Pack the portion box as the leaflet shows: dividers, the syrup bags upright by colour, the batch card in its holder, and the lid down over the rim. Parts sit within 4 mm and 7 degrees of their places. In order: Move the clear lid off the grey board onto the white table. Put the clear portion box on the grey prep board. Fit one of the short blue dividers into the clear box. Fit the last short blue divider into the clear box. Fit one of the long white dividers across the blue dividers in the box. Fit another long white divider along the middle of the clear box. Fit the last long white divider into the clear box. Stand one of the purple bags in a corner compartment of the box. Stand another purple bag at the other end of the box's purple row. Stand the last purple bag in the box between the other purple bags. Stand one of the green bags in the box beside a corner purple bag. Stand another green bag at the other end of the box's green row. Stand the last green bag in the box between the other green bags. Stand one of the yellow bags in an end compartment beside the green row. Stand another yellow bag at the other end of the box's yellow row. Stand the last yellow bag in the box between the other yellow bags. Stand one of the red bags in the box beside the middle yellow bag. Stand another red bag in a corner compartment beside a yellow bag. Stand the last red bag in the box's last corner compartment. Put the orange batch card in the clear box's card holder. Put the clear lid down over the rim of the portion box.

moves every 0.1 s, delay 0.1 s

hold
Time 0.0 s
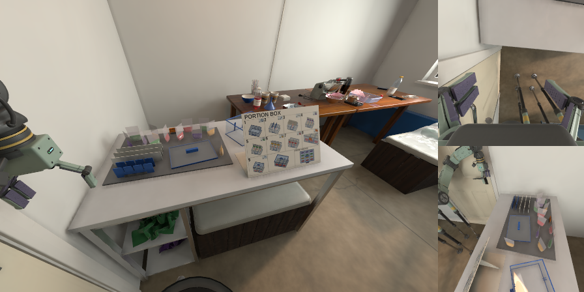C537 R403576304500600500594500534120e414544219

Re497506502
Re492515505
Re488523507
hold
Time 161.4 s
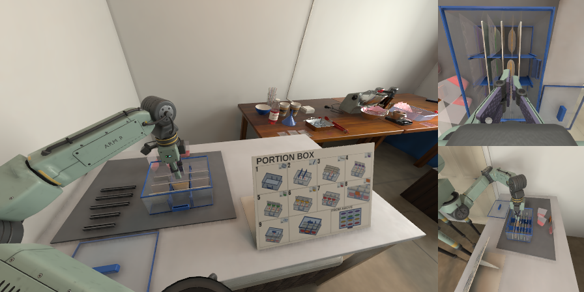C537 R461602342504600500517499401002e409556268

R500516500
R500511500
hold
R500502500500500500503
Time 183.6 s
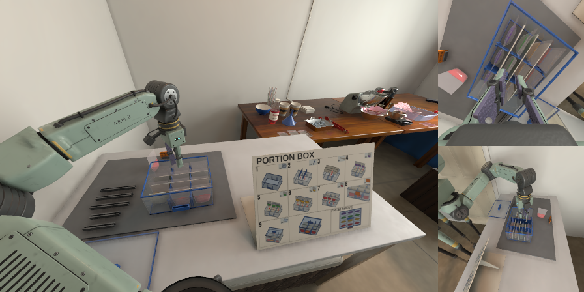C537 R458593353500600499567499426020e415546274

R463501527500480500500e503501508
R463501527500481501500e505499510
R463500527501480501500e506499512
R464500527501480501500e506501514
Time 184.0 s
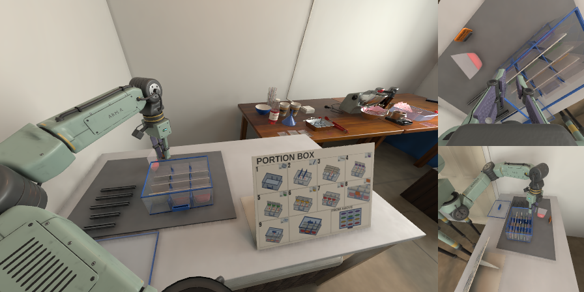C537 R442593364500600499586499449020e417547278

R463500527501480501500e507502517
R463501527501480501500e508505520
R466504526501480501500e509506520
R470508523501482501500e509506519
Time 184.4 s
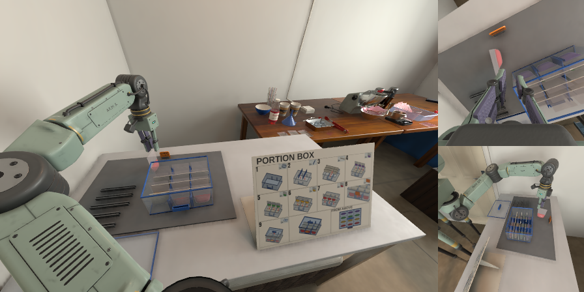C537 R427593375501600499597499476020e420548286

R480514516501489501500
R489519508
R496514503500499501500
hold
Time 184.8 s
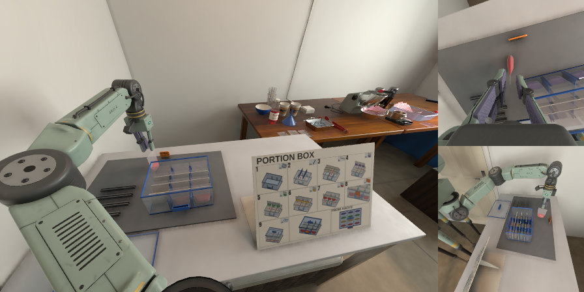C537 R419599381500600500599500490020e422551292

hold
hold
R500510501501501500500
R500521502
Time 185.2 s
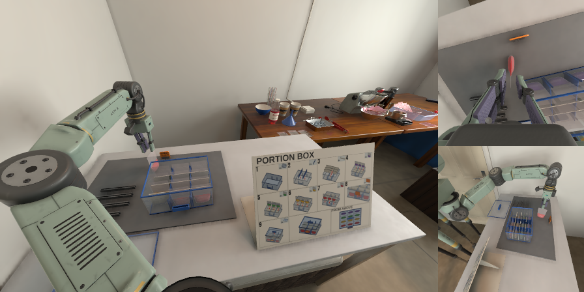C537 R419600381499600500600500490020e422552292

R500527501500501499500
R501524501e496509498
R501515501
hold
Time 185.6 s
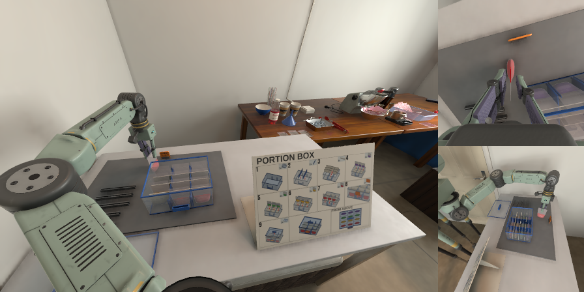C537 R420610382500600500599500489020e420557291

hold
R500499500501500500486
hold
hold
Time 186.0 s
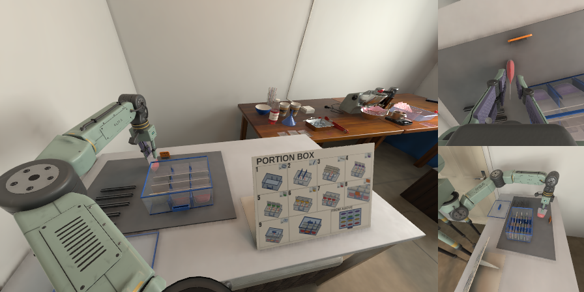C537 R420610382500600501599500489019e419557291

hold
hold
hold
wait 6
R500493500500501500500
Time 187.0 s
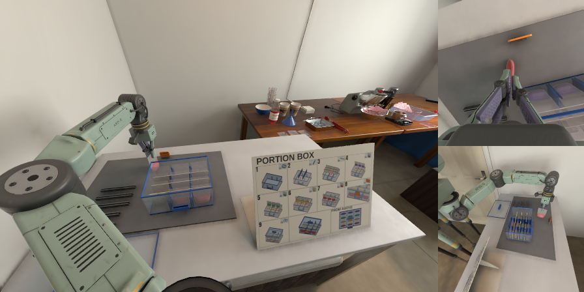C537 R420610382500600501599500489002e419557291

R500485500500503500500
R500474500500508500500
R500466500500513500500
R500460499500517500500e510482504
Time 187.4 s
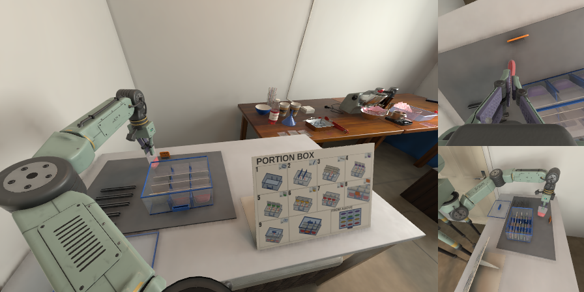C537 R420604382501600501599500483002e420555291

R501457498500519500500e511480504
R503460494499519500500e509483500
R505467489499519500500e504485494
R508476481500519500500
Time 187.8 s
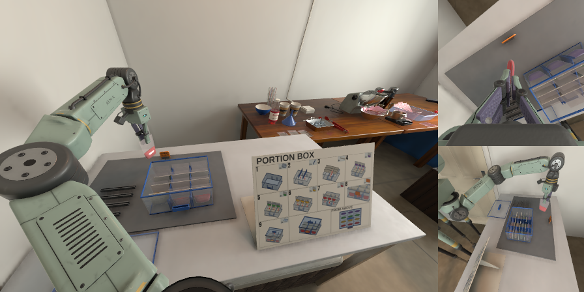C537 R420587381501600501591500458002e424547292

R511483474500519500500
R514490467500519500500
R517495463500519500500e484496466
R519499459499519500500e485497463
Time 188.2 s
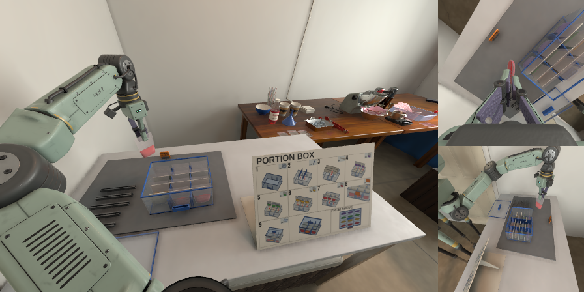C537 R425579370500600501576500435002e420544283

R519499458499520499500e486500464
R519500458499520499500e487503466
R518500458499519499500e489503467
R519501457499519499500e490505468
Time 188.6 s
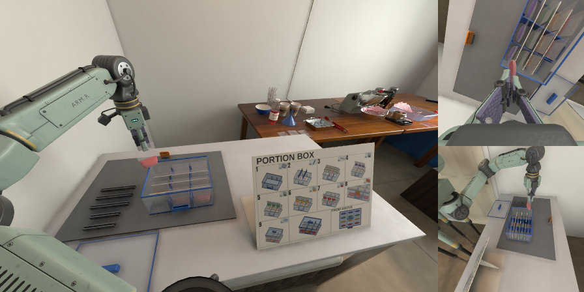C537 R432578353500600501554501416002e414543268

R519501458499519499500e491507470
R518501460499518499500e493507473
R515500465499515499500e494507477
R511502475499511499500e496506484
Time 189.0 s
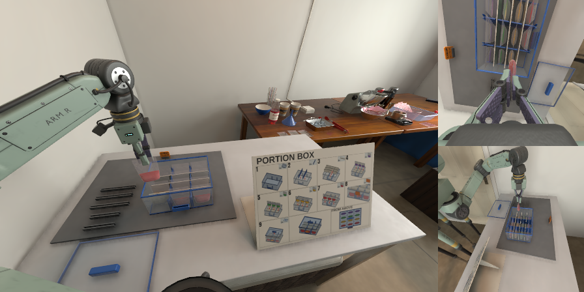C537 R440579335500600501529501404002e410545254

R507503484499507500500e497505491
R504503492
R501501497499501499500
hold
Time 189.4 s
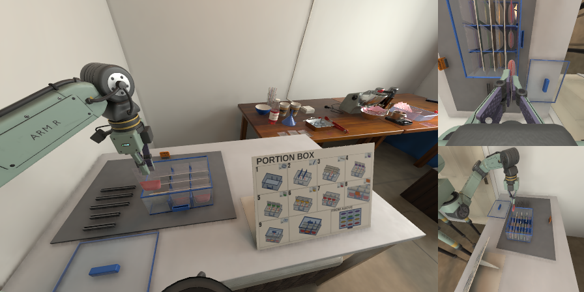C537 R444579328500600500518500402002e409547249

hold
R502508502500500498500
R503517503501500496500
R501530502e494517496
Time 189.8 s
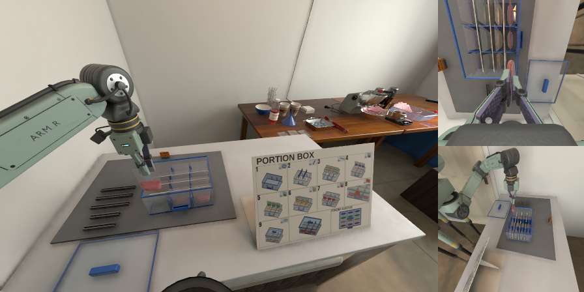C537 R444581328502600500517499402002e408549249

R499540500e494519495
R500545500e493522496
R500543500e494522497
R500534500e496516497
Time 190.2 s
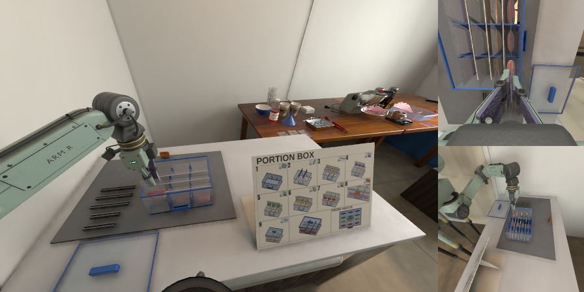C537 R444596328504600500517499402002e406557248

R500523500
R500515500
R500511500
R500506500
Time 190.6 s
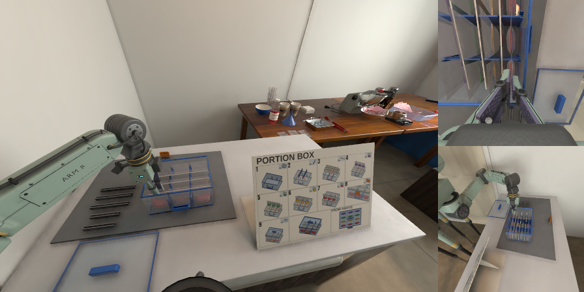C537 R444607328504600500517500402002e404562247

R500502500500500500503
hold
hold
hold
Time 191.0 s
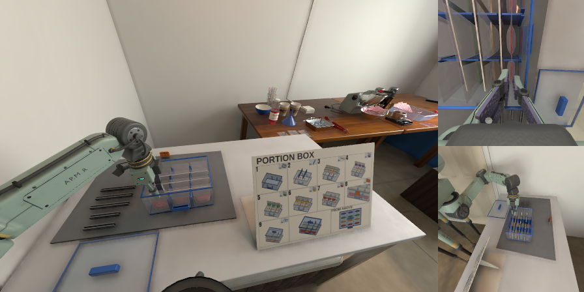C537 R444609328504600500517500402008e404563247

R500489499
R500477500500499500500
R500468501500494500500e505480501
R500466502500489500540e507475502
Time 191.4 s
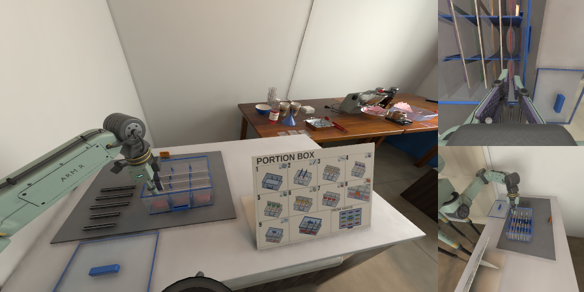C537 R444604328504600501518500402008e405561247

R497473510499484500540
R495485520499481500540
R493495529499480501540
R493499532500480501540e506490524
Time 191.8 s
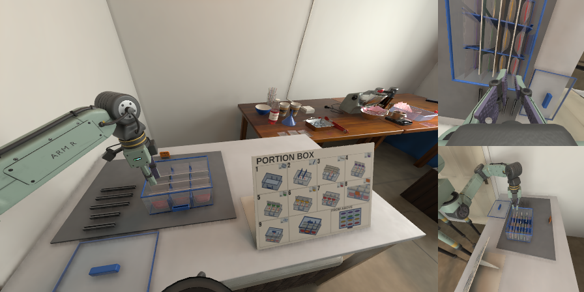C537 R443593333504600501539499408018e407553251

R492500533500480501537e507489524
R491500534500479501500e508491525
R492501533500480501500e508493525
R492501534500480500500e509494526
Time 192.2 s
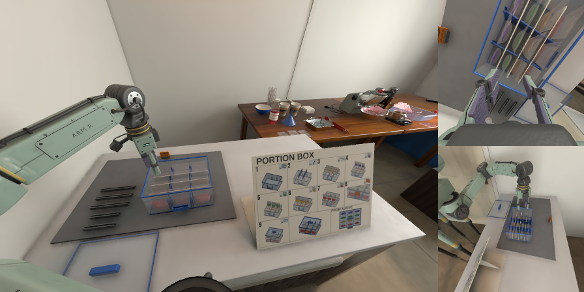C537 R440593346503600500564498423053e410548262

R492500533501480501500
R492500533501480501500
R492500533500480501500
R491500533500480501500e513498528
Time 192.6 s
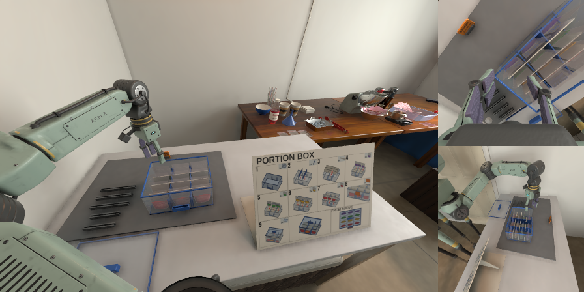C537 R436593361502600501584499445064e414547273

R492500533500480501500e514498526
R492500533500480501500e516499530
R492501533500480501500e517500529
R492502532501480501500
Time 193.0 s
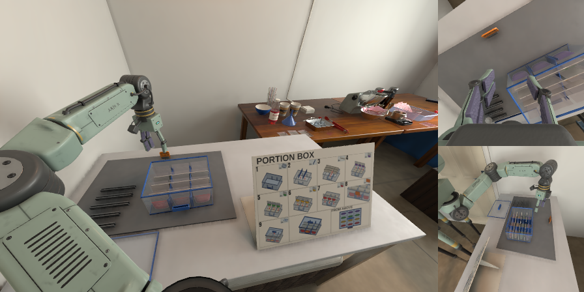C537 R433593375502600500596499473064e421546286

R493504530501480501500
R493507527500480501500
R494510525500480501500
R495515522500481501500
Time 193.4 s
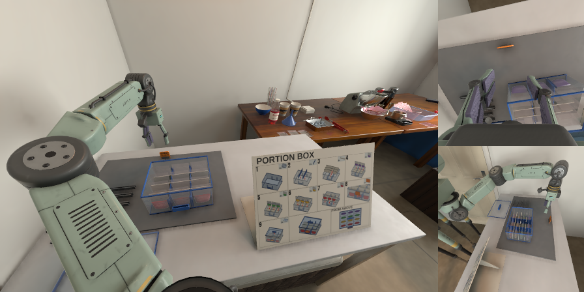C537 R430594387501600500600499502064e428549298

R494527522500487501500
R494539521500494501500e510520518
R496539515
R499529506501500500500
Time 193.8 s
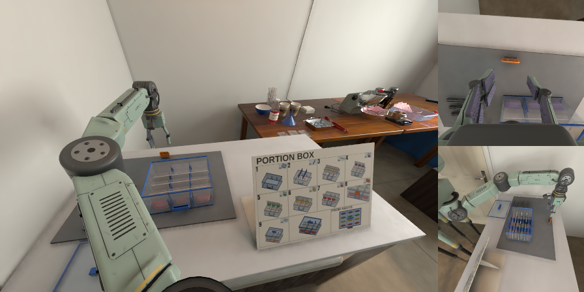C537 R427605397500600499598500522064e434555308

R500515501
hold
hold
R500500500
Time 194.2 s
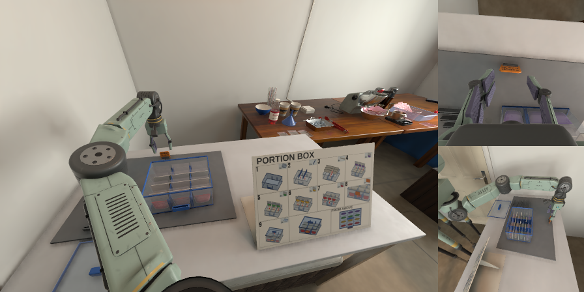C537 R427613398500600500598500522064e433559309

R500502500
R499509500500499500500
R499518500
R499522499500498500500
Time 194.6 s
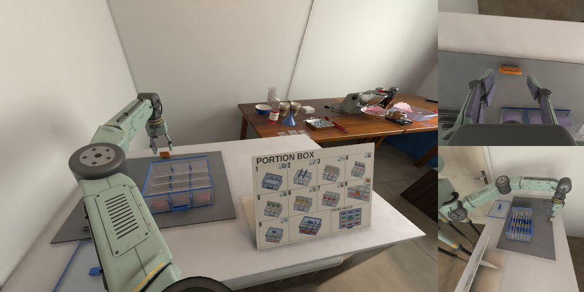C537 R427615398500600500597500523064e433560308

R500521500
R500512500
R500505500500499501500
hold
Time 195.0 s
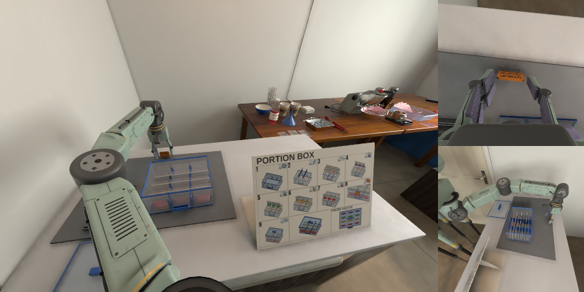C537 R427623398500600500597500524064e431564308

R500499500500500500460
R500500500500500500460
R500500500500500500460e501496500
R500500500500500500460
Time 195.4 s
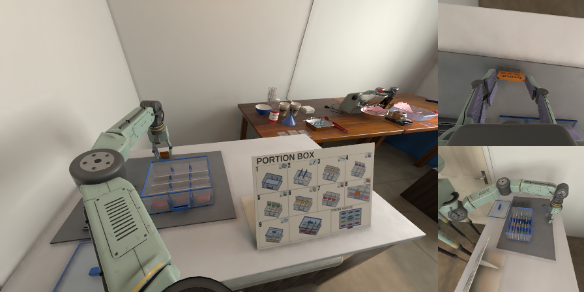C537 R427623398499600500597501525053e431564308

R500499500500500500460
R500500500500500500490
R500500500500500500490
R500500500500500500490
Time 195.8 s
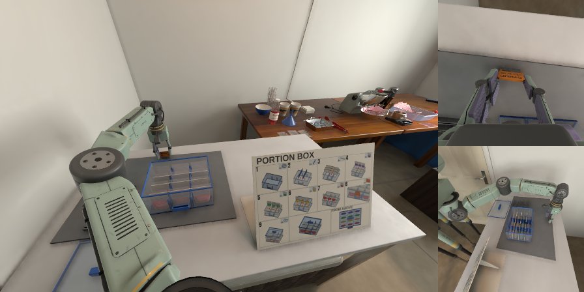C537 R427622398499600500597501525049e431563308

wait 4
R500490500
R500478500
R500462500
R501450499
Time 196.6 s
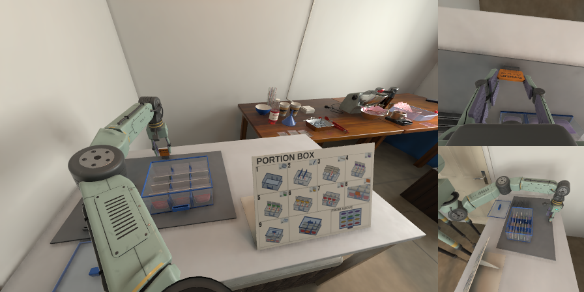C537 R427616398499600500597501525049e432561308

R503446494e509474497
R506449486500499500500e502471489
R513464472e486474472
R520479459e475477459
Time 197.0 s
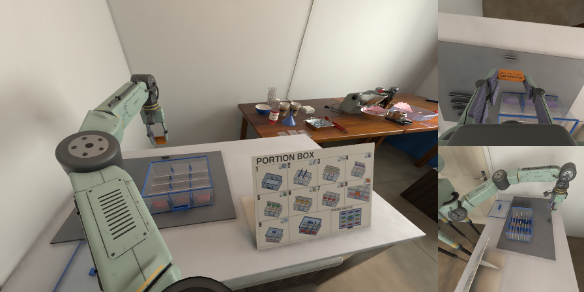C537 R429595394499600501597501526049e434551306

R523492451e470486453
R525498448e470497455
R525500448e474501458
R525501449499499499500e477507462
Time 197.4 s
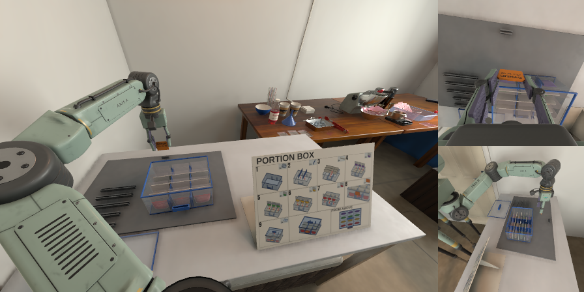C537 R439591374498600501597501525049e422544288

R525501449e481507465
R524501449e485502464
R525500448500500499500e488498462
R525500449e492496464
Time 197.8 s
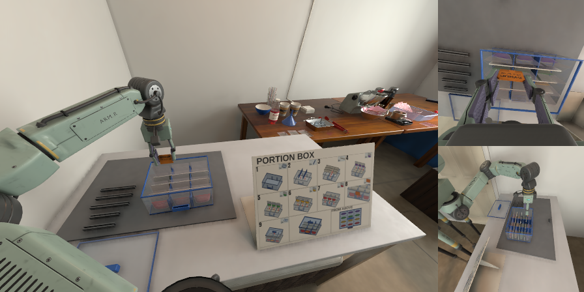C537 R449591352498600502596501526049e414545271

R525500448499499499500e494496465
R525500449e495498467
R525502450e496499467
R524507452e497500469
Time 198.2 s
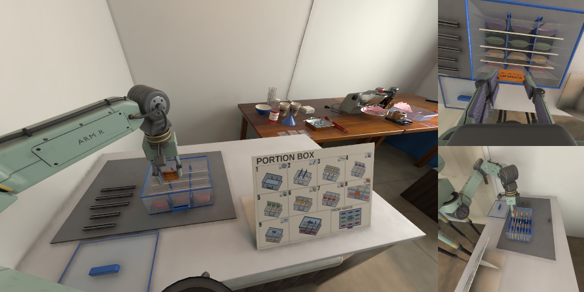C537 R459591330498600502596501527049e411543256

R516524467
R508541485
R503541496
R501530499
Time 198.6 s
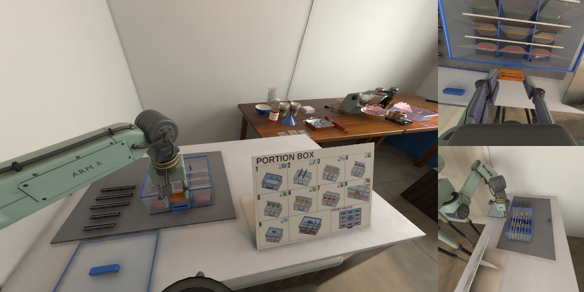C537 R465603319499600501596501527049e409546247

R500514500
R500505500
R500500500
hold
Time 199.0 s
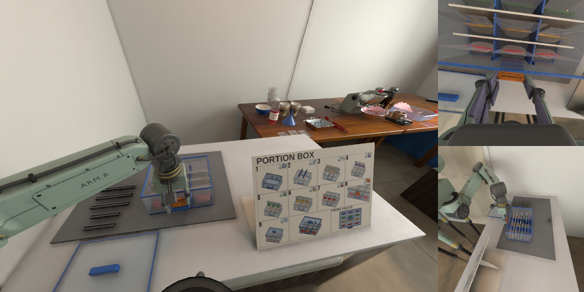C537 R465609318499600501596500527049e408550248

R500500500
R500502501500499500500e501497500
R501504502500498500500
R501505502
R501505501
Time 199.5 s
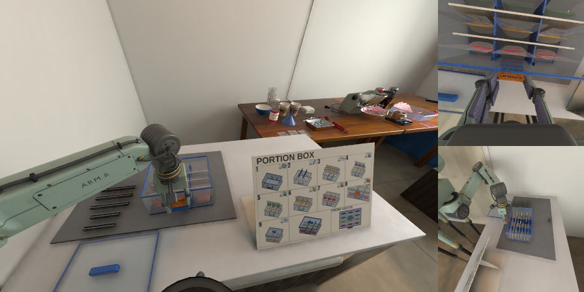C537 R465609319499600501596500528049e408549248

R501505500
R500505500
R500505500
R500505500
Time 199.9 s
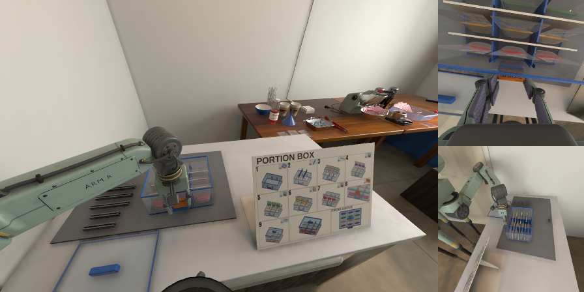C537 R465611319499600502596500529049e408550249

R500505500
R500505500
hold
hold
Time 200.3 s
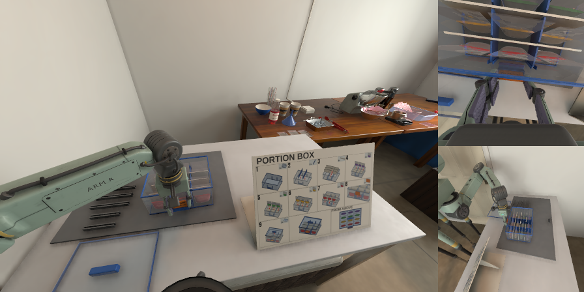C537 R465614319499600502596500529049e408551249

R500500500
hold
R500500500500500500511
hold
hold
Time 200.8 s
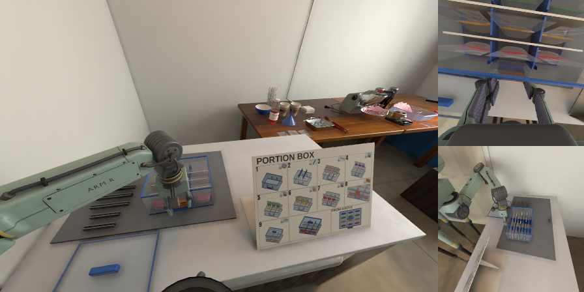C537 R465614319499600501596500529050e408551249

hold
R500499500
R499491499
R497483497500499500500
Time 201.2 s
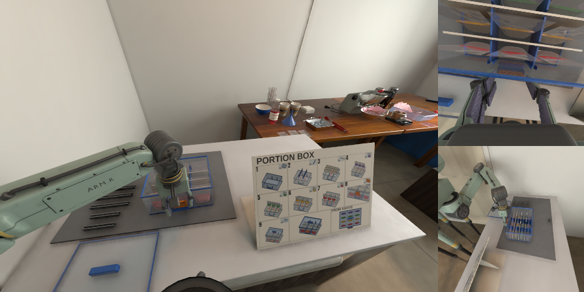C537 R465613319499600501596500529060e408551249

R492481492500494500500
R487484489500488500500e503491476
R483489486500484499500e504492471
R482495484499483499500
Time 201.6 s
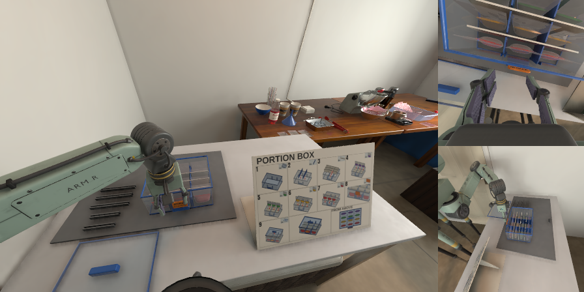C537 R461606316499600502592500540060e408548243

R480499482499482500500
R479500482500481500500
R479500481500481500500
R479500481499481500500
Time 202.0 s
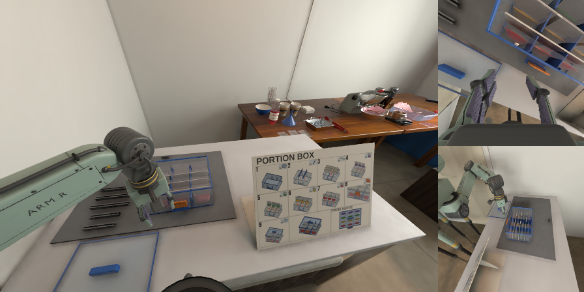C537 R453605308500600502578499563060e410548229

R479500482499481500500e509498470
R479500482500481500500e511498469
R479500482500482500500e511499471
R479500482499482500500e511499473
